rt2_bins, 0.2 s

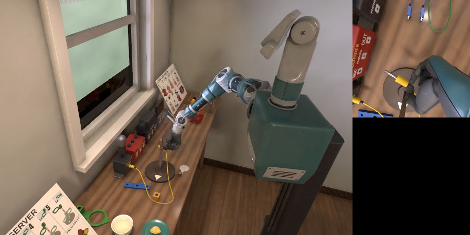R 434 -454 101, 49 61 -62, -18 -63 -76, 0, tips 17 36 107, 19 52 108, 6 45 65, -10 43 58, -22 41 52. Base. Camera 312 648 1006, 5 -85 -52, -99 -9 6

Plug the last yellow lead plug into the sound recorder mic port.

0 153 138 107 133 132 136 254 128 128 128 128 128 128 128 128 128 128 128 128 128 128 128 128 128 128
